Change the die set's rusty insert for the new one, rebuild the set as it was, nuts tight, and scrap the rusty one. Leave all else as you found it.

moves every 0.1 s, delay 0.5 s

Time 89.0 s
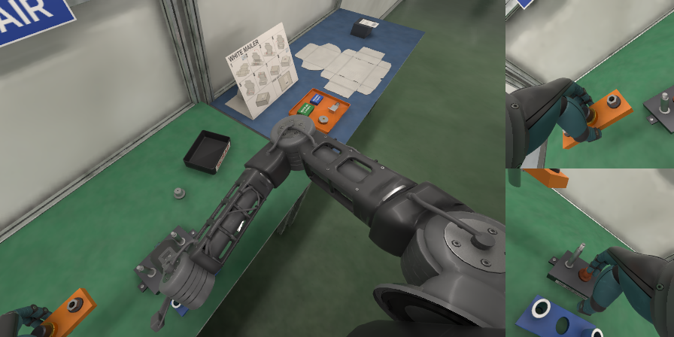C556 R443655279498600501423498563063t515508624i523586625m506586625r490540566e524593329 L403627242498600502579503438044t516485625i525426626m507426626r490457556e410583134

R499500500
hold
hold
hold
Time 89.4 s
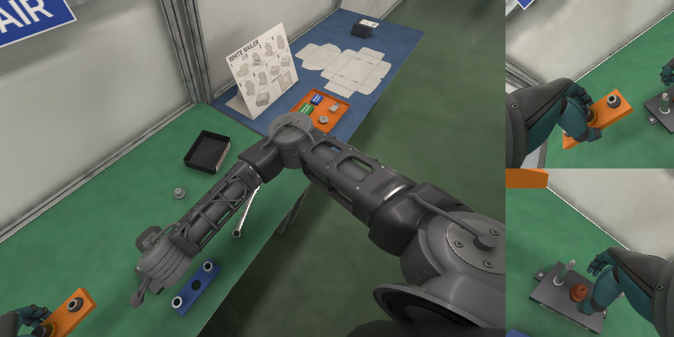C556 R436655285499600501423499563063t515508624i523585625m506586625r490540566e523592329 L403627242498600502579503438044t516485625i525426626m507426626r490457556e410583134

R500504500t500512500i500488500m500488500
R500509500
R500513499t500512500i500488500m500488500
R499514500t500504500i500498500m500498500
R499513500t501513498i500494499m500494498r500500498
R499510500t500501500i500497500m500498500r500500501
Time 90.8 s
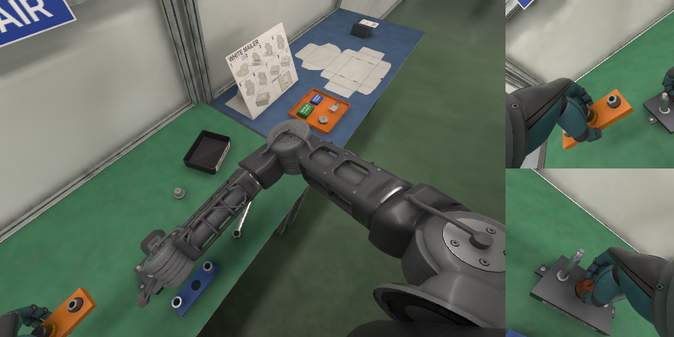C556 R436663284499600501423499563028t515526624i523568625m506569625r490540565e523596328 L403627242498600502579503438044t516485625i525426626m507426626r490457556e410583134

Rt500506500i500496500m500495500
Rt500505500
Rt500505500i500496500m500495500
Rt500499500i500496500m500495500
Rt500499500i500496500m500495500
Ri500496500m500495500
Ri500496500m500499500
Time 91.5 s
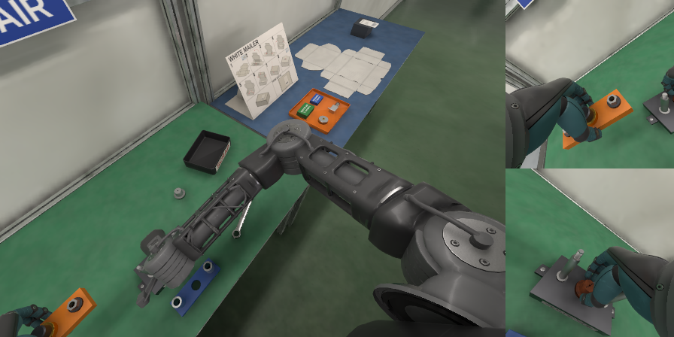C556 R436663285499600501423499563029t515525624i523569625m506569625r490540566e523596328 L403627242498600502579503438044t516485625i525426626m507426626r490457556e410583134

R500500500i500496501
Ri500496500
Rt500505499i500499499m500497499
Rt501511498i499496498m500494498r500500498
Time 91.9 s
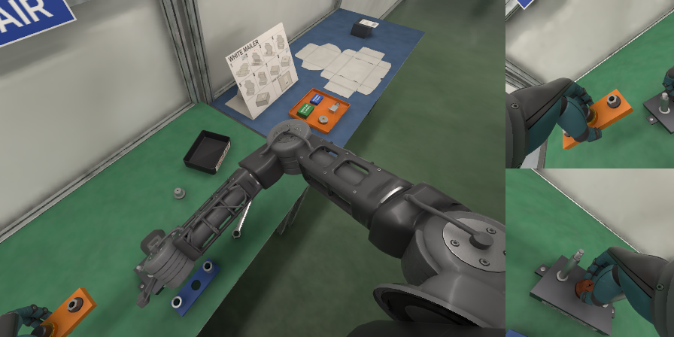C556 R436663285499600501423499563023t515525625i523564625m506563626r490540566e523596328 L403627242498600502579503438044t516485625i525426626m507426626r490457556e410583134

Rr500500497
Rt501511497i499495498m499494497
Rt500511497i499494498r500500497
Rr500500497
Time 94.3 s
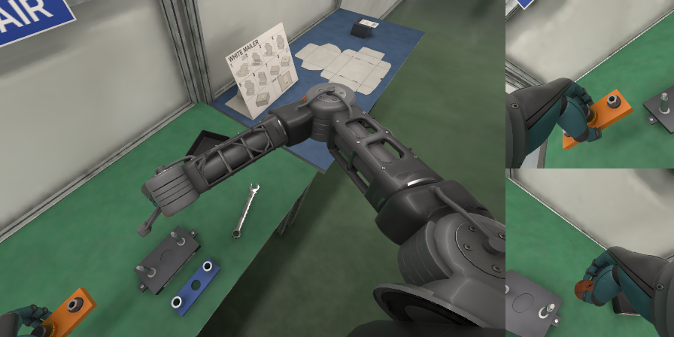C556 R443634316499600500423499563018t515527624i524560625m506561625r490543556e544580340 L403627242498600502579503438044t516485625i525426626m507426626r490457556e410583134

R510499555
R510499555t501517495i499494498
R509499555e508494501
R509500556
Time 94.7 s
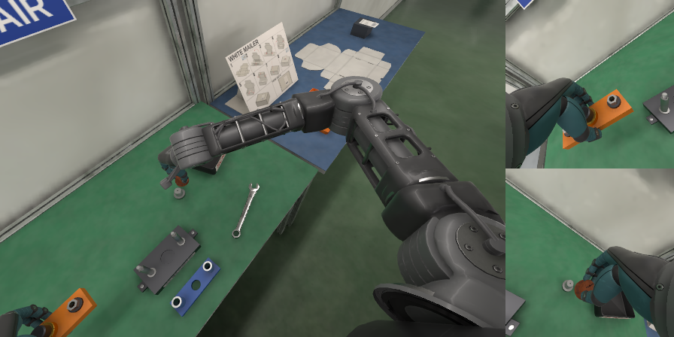C556 R447634339499600500423499563018t515527624i524560625m506561625r490543556e556578342 L403627242498600502579503438044t516485625i525426626m507426626r490457556e410583134

R509504551
R508515542
R505526528
R501536513
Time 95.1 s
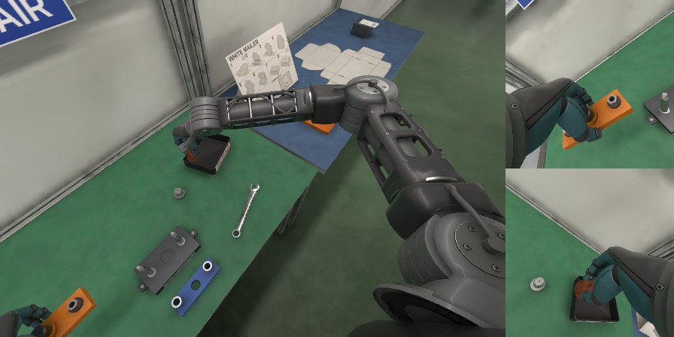C556 R452634363499600500423499563018t515528624i524560625m506561625r490543556e562577342 L403627242498600502579503438044t516485625i525426626m507426626r490457556e409583134

R499535504
R499526500
R499513501
hold
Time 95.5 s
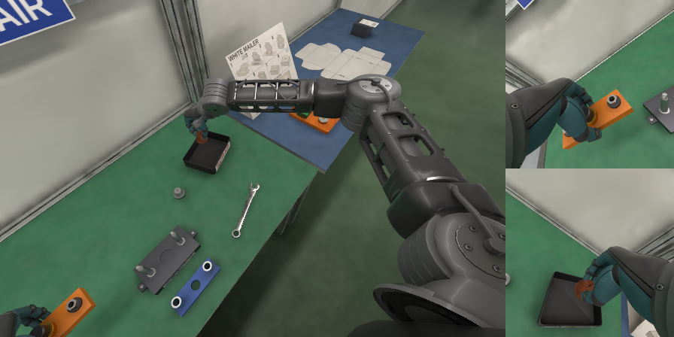C556 R456640381499600500423499564018t515528624i524561625m506561625r490543556e562579342 L403626242498600502579503438044t516485625i525426626m507426626r490457556e409582134

R499500500
hold
hold
hold
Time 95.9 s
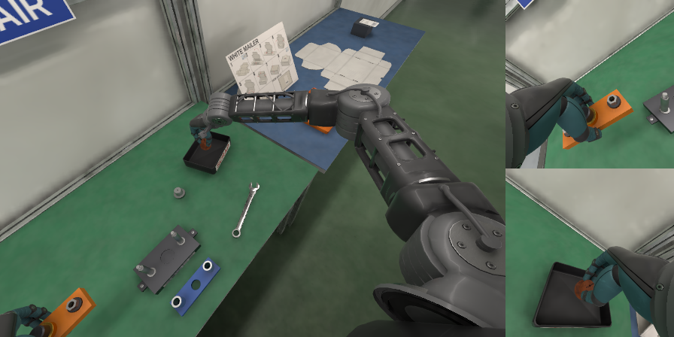C556 R456651382499600501423499564018t515528624i524561625m506561625r490543556e560583342 L403626242498600502579503438044t516485625i525426626m507426626r490457556e409582134

R499502504
R499506507
R499514506
R499521504e491505499
R499525502
R499523501
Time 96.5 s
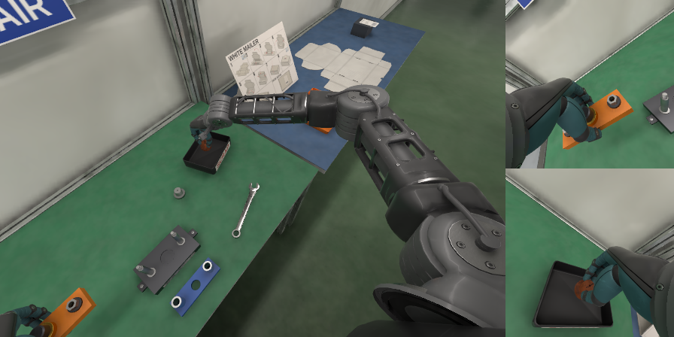C556 R456651382499600501423499564018t515528624i524561625m506561625r490543556e560583341 L403626242498600502579503438044t516485625i525426626m507426626r490457556e409582134

R499517500
R499510501
R499504501
hold
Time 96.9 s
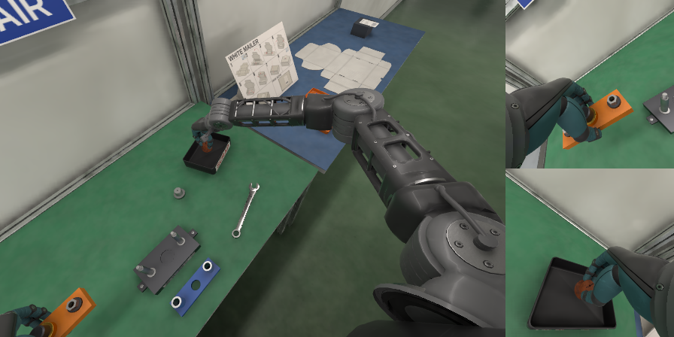C556 R456659384499600501423499563018t515528624i524561625m506561625r490543556e558586341 L403627242498600502579503438044t516485625i525426626m507426626r490457556e410583134

hold
hold
hold
R499500500t501509498i499497499m500495498
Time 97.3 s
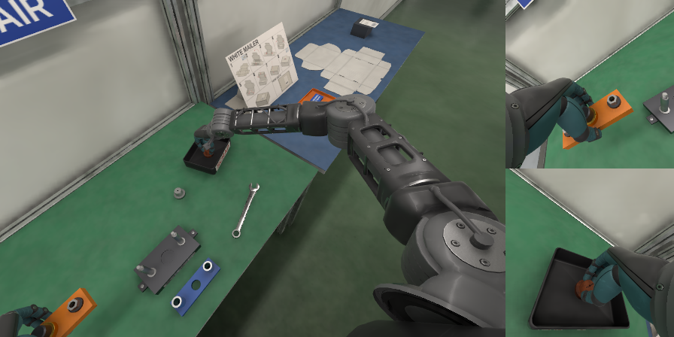C556 R456666384499600501423499563018t515528624i524561625m506561625r490543556e556589340 L403627242498600502579503438044t516485625i525426626m507426626r490457556e409583134

Rt500501500i500499500m500499500
Rt500498500i500502500m500502500
Rt500496500i500504500m500504500 Lt501466491
Rt500490500i500512500m500513500r500499502
Rt500489500i500514500m500514500r500499505
Rt500494500i500510500m500510500r500499505
Rr500499506
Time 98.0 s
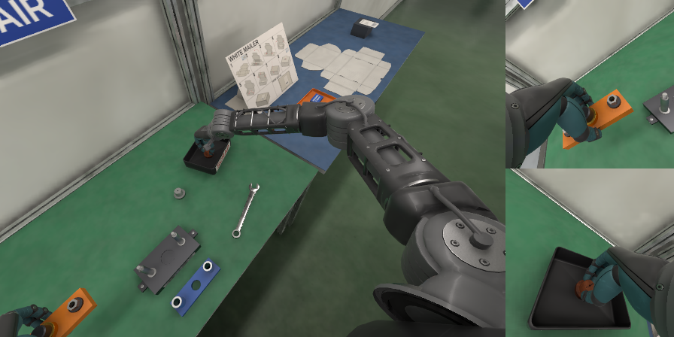C556 R456666384499600501423499564020t515526624i524561625m506562625r490543556e556589340 L403627242498600502579503438044t516485625i525426626m507426626r490457556e410583134

Rr500499505
Rr500499505
hold
hold
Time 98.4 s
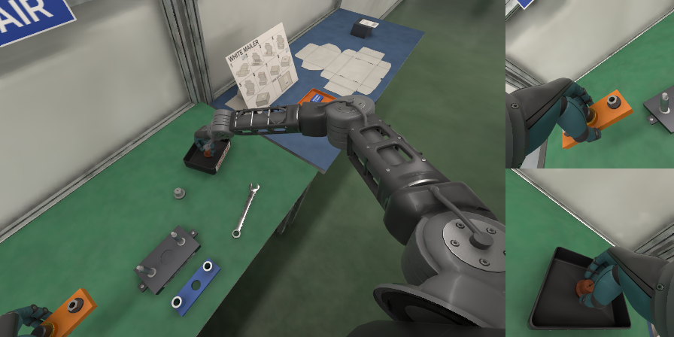C556 R456666384499600501423499563043t515517624i524574625m506575625r490542559e556589340 L403627242498600502579503438044t515485624i524427626m507426626r490457556e410583134

R499496501
R499490501
R499479500
R498467498
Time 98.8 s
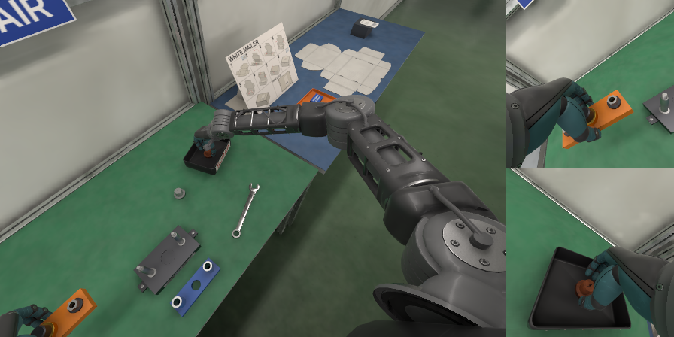C556 R456666384499600501423499563045t515517624i524576625m506577625r490540565e556589340 L403627242498600502579503438044t515485624i524427626m507426626r490457556e410583134

R495465490
R489472477
R482482464e495492501
R477491454e488496500
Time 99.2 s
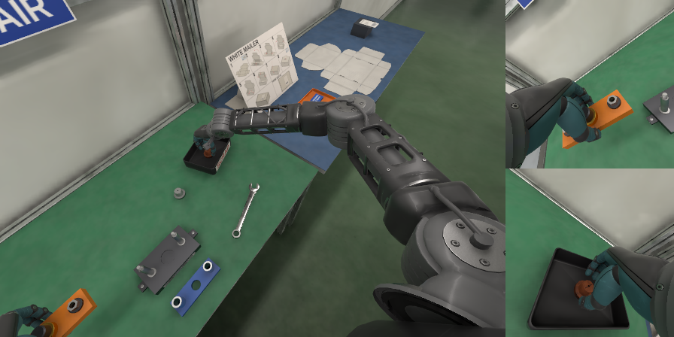C556 R456664384499600501423499563045t515517624i524576625m506577625r490540566e557587341 L403627242498600502579503438044t515485624i524427626m507426626r490457556e410583134

R475498449e482500499
R475501448
R476500449 Lt503466491
R476500450
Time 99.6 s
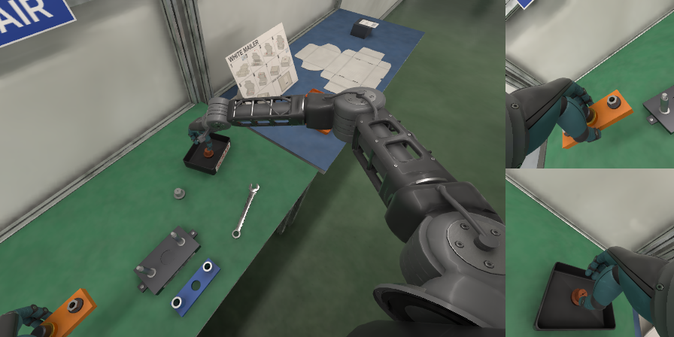C556 R453651377499600501423499564045t515517624i524576625m506577625r490540566e558583341 L403627242498600502579503438044t515485624i524427626m507426626r490457556e410583134

R479503456
R484508467
R491512481
R495514492
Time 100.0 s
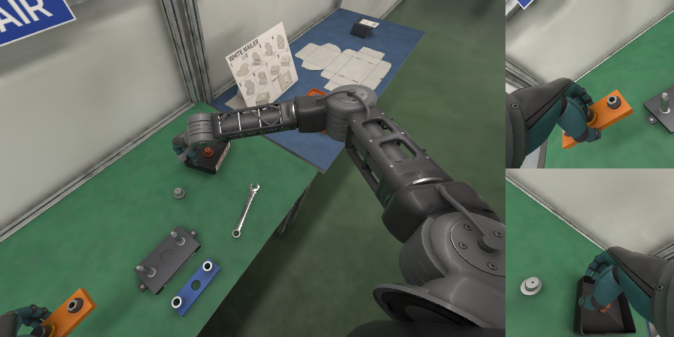C556 R443650356499600501423499564045t515517624i524576625m506577625r490540566e551584341 L403627242498600502579503438044t515485624i524427626m507426626r490457556e409583134

R498511499e495502498
hold
hold
hold
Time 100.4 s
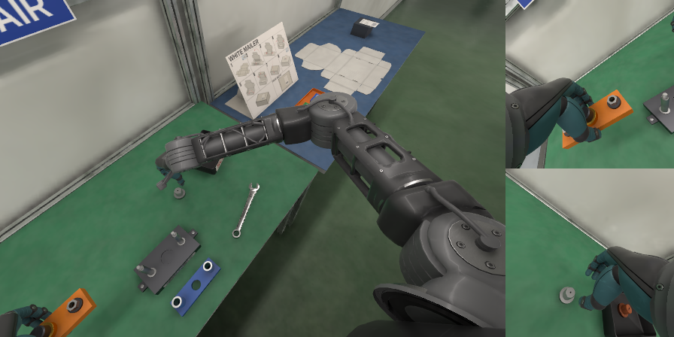C556 R435652340499600501423499563045t515517624i524576625m506577625r490540566e543587338 L403627242498600502579503438044t515485624i524427626m507426626r490457556e410583134

hold
R500500500
hold
hold
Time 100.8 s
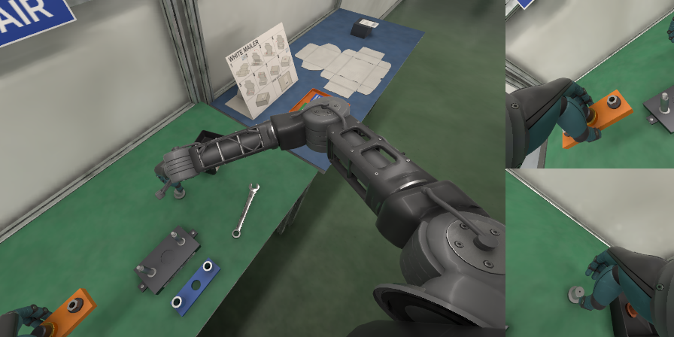C556 R434656339499600501423499563045t515517624i524576625m506577625r490540566e542588338 L403627242498600502579503438044t515485624i524427626m507426626r490457556e410583134

hold
R499506501t500503500i499499500m500499500 Lt504466491i497518495
R499513501t501508499i499497500m500496499r500500499
R499520500t500503500i500499500m500499500r499500500
R499522500t501508499i500496500m500496499r500500498
R499520500t500501500i500499500m500499500r500500501
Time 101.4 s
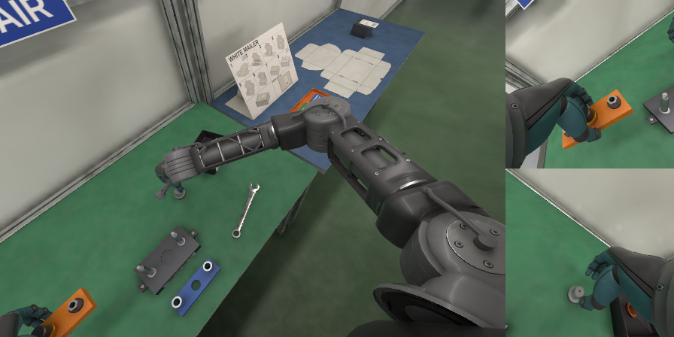C556 R435656339499600501423499563045t515517624i524576625m506577625r490540566e542588338 L403627242498600502579503438044t515485624i524427626m507426626r490457556e410583134

R499514500t500507499i500496500m500496499r500500499
R499507500t499500500i500499500m501500500r500500501
Rt500506499i500497500m500497500r500500499
Rt500495501i500501500m500500501r500500501
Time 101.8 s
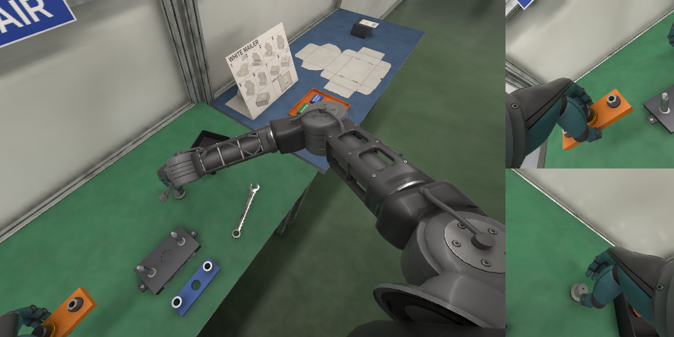C556 R435664339499600501423499563037t515522624i524574625m506574625r490540565e541592337 L403627242498600502579503438044t516485625i523426626m507427626r490457556e410583134

R499499501
Lt501466491
hold
hold
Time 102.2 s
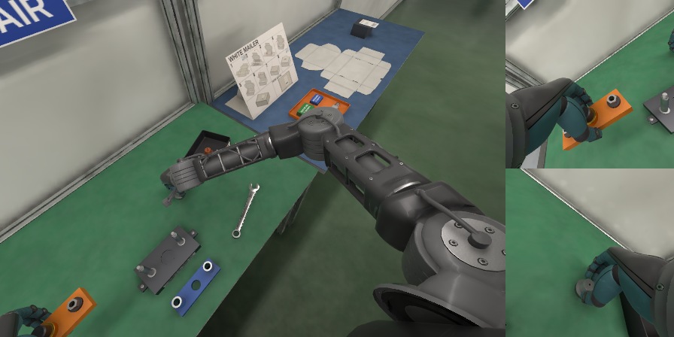C556 R435668339499600501423499563030t515526623i523571625m506572625r490540565e541594336 L403627242498600502579503438044t517485625i523426626m507427626r490457556e410583134

Rt500505500i500496500m500495500
hold
Rt500505500i500496500m500495500
Rt500505500i500496500m500495500
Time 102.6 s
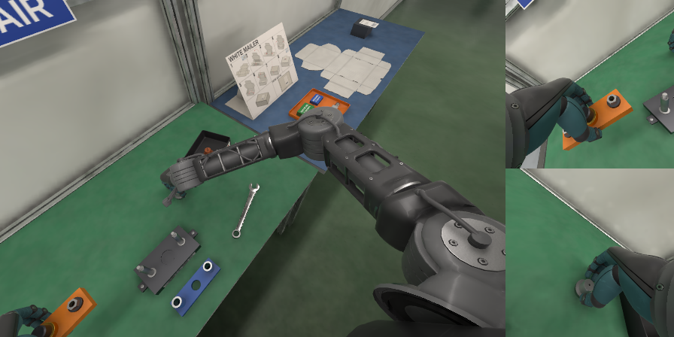C556 R435668339499600501423499563035t515522624i524572625m506572625r490540566e541594336 L403627242498600502579503438044t516485625i523426626m507426626r490457556e410583134

Ri500496500m500495500
Rt500499500i500496500m500495500
Ri500496501m500497500
Ri500496500m500500499
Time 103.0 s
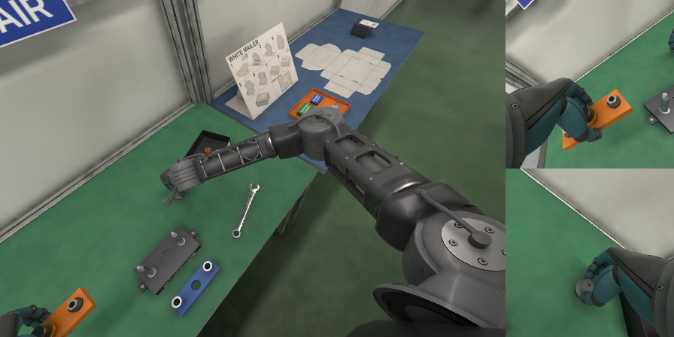C556 R435667339499600501423499563026t515526624i524568625m506567625r490540566e541594336 L403627242498600502579503438044t516485625i523426626m507426626r490457556e410583134

Ri500495500
Rt500506499i500497499m500497499
Rt501512497i499495498m500494498r500500498
Rr500500497
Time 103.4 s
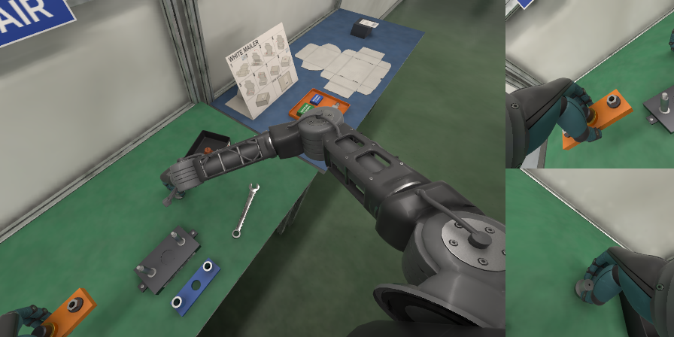C556 R434667339499600501423499563022t515526625i524564626m506563626r490540566e541594336 L403627242498600502579503438044t516485625i523426626m507426626r490457556e410583134

Rt501513497i499495498m500494498 Lt500466491i499517495
Rt501513497i499494498r500500497
Rr500500497
hold
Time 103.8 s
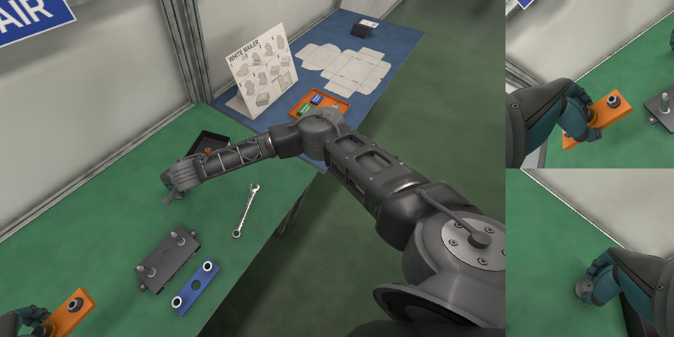C556 R434667339499600501423499563020t515526624i524561626m506562625r490540566e541594336 L403627242498600502579503438044t516485625i523427626m507426626r490457556e410583134

Rr500500497
R499496500
R499491500r500501497
R499479501e501488504 Lt503466491i498516496
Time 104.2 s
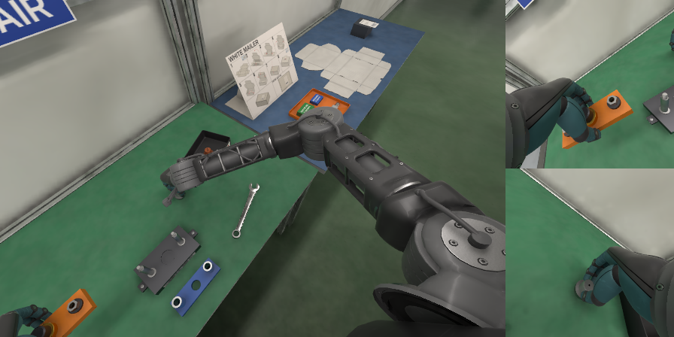C556 R435668339499600501423499563019t515527624i524561625m506561625r490540562e541594336 L403627242498600502579503438044t514485624i524427625m507426626r490457556e410583134

R499466501
R498456498m500493497r500501498
R499453492t501515496i499493498m500492497
R500460482t501517496r500501499
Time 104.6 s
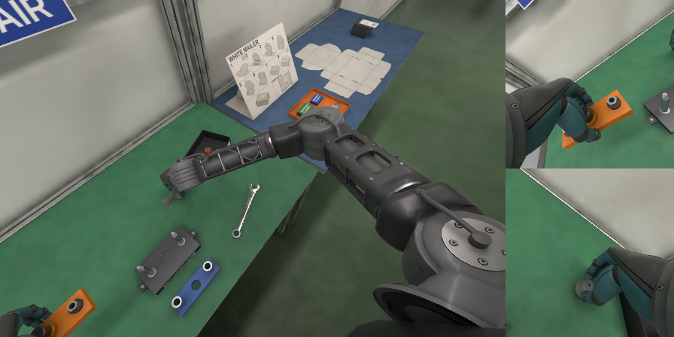C556 R435666339499600501423499563019t515527624i524561625m506561625r490541559e541593336 L403627242498600502579503438044t514485624i524427625m507426626r490457556e410583134

R500473468t502518495i499492498m499491497r500501499e495489501
R501486456m499491496
R501494449i498492497r500501500
R501498447 Lt504466491
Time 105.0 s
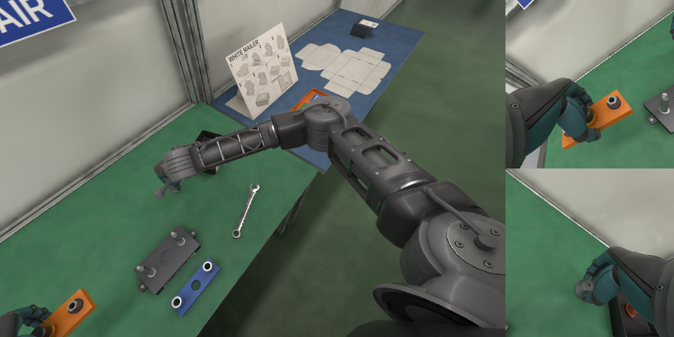C556 R435650338499600501423499563019t515527624i524561625m507561625r490542556e543586338 L403627242498600502579503438044t514485624i524427625m507426626r490457556e410583134

R501500446
R501500446e476504490
R501500446e473503488
R501504451e475506487
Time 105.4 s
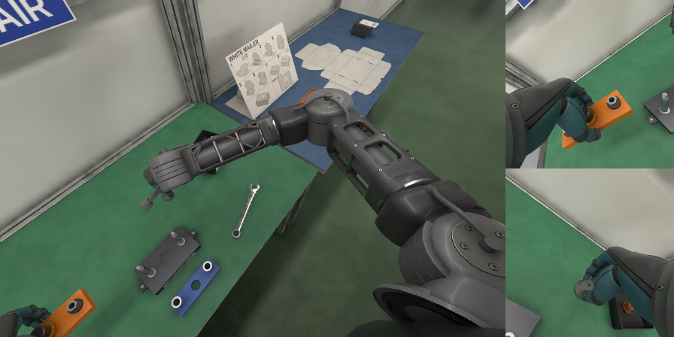C556 R435642321499600501423499563018t516528624i524561625m506561625r490543555e540584338 L403627242498600502579503438044t514485624i524427625m507426626r490457556e410583134

R501513458e478511486
R501523471e484515487
R500531485e492516491
R499531496
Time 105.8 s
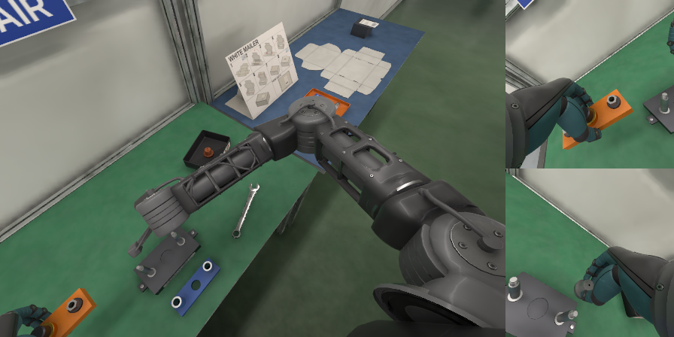C556 R436643298499600501423499563018t516528624i524562625m506561625r490543556e530586334 L403627242498600502579503438044t515486625i524427625m507426626r490457556e409583134

R499523500
R499513501
hold
R499500501t500517495i499492498
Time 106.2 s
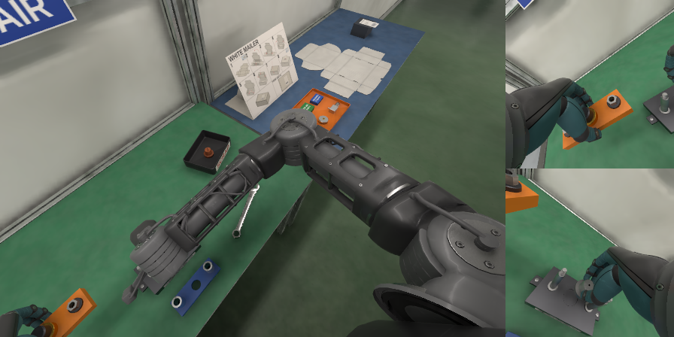C556 R436652285499600501423499563018t516528624i524562625m506561625r490543556e523592329 L403627242498600502579503438044t515486625i524427625m507426626r490457556e410583134

hold
R499499500
hold
hold
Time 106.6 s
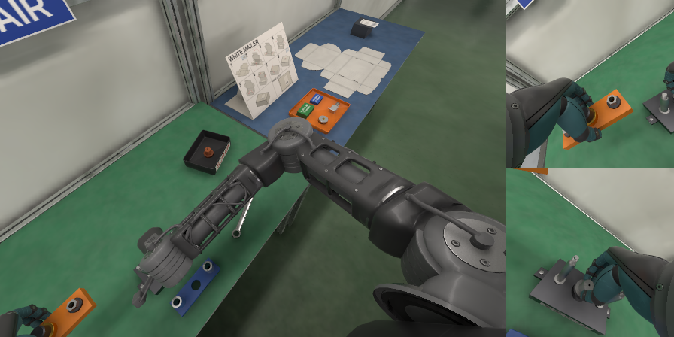C556 R436659285499600501423499563018t516528624i524562625m506561625r490543556e523595328 L403627242498600502579503438044t515486625i524427625m507426626r490457556e410583134

R499502500
R499505500500500499500
R499507500
R499506500
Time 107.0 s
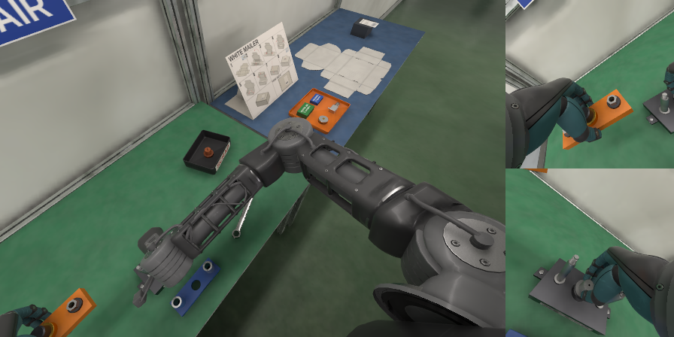C556 R436659285499600501423499563018t515528624i524561625m506561625r490543556e523595328 L403627242498600502579503438044t515486625i524427625m507426626r490457556e409583134

R499506501
R499505501
hold
hold
hold
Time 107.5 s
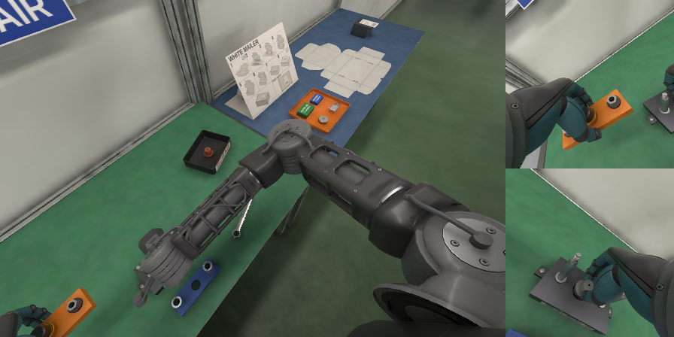C556 R436661285500600501423500563018t515528624i524561625m506561625r490543556e523596328 L403627242498600502579503438044t515486625i524427625m507426626r490457556e410583134

hold
hold
R499501500t501509498i499497499m500495498
Rt501500500i500499500m500499500
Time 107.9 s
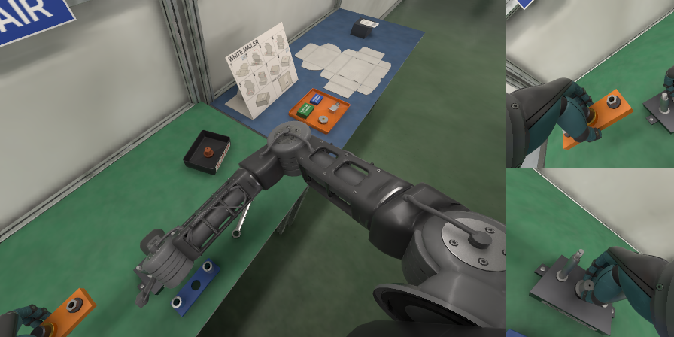C556 R436663285500600501423500563018t515528624i524561625m506561625r490543556e523597327 L403627242498600502579503438044t515486625i524427625m507426626r490457556e410583134

Rt500498500i500502500m500502500
R500501500t500496500i500504500m500504500
Rt500491500i500513500m500512500r500499502
Rt500480500i500524500m500525500r500499505
Rt500484500m500521500r500499505
Rm500512500r500499505
Ri500503500r500499505
Rr500499504
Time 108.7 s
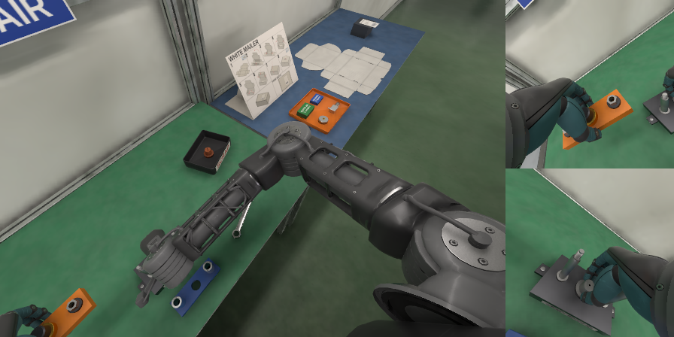C556 R436663285500600501423500563028t515523625i524566626m506566625r490543556e523597327 L403627242498600502579503438044t515486625i524427625m507426626r490457556e410583134

Rr500499503
Rt500501500
R499496500
R499489500
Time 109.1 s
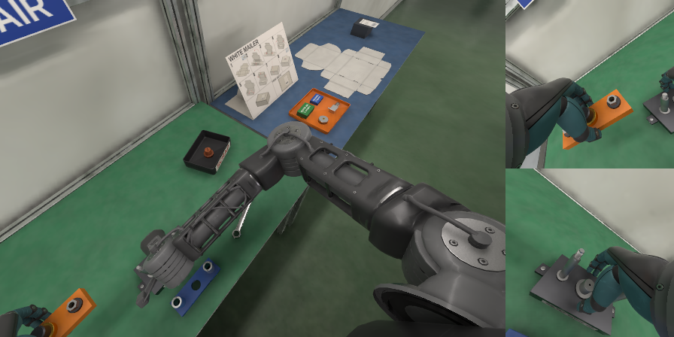C556 R436663285500600501423500563064t515507625i524587626m506586625r490541563e523597327 L403627242498600502579503438044t515486625i524427625m507426626r490457556e410583134

R503484498e500491503
R510482493e501490504
R520486483501500501500
R532493473
R540499468501500501500
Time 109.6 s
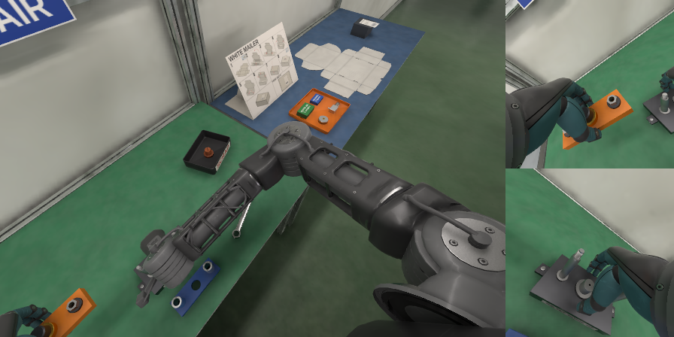C556 R436662284500600501423500563064t515507625i524586626m506586625r490540566e523596328 L403627242498600502579503438044t515486625i524427625m507426626r490457556e409583134

R540500469e503508499
R533500474500500501500e500506497
R521500482e498504497
R511500490
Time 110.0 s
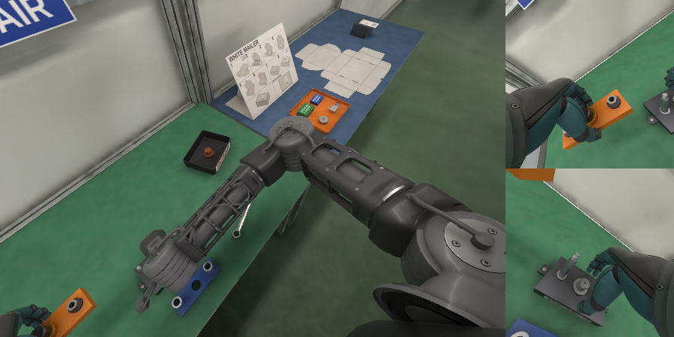C556 R442656280499600502423498563064t515507625i524586626m506586625r490540566e525595329 L403627242498600502579503438044t515486625i524427625m507426626r490457556e410583134

hold
hold
hold
hold
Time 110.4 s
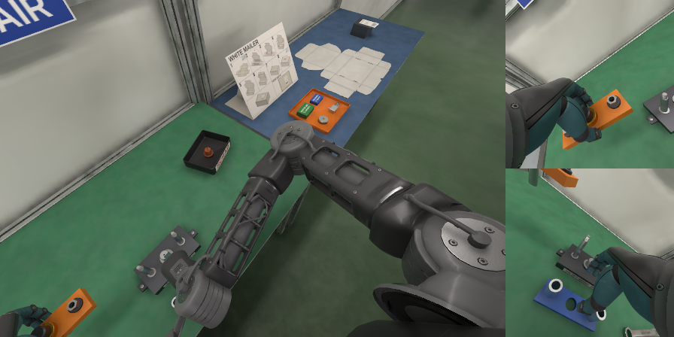C556 R458656267497600502423497563064t515507625i524586626m506586625r490540566e525598328 L403627242498600502579503438044t515485625i524427625m507426626r490457556e410583134

R500500500
hold
hold
hold
